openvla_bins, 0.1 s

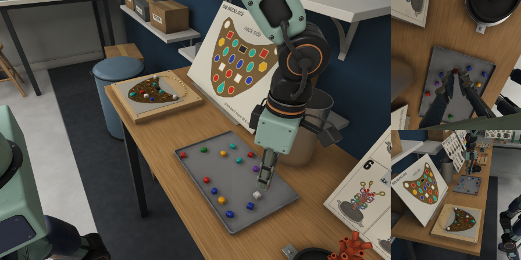R 148 103 546, -1 77 64, -48 55 -68, 13. Base. Camera 489, 2 -77 -63

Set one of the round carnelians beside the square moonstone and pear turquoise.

119 119 133 127 120 123 0 128 128 128
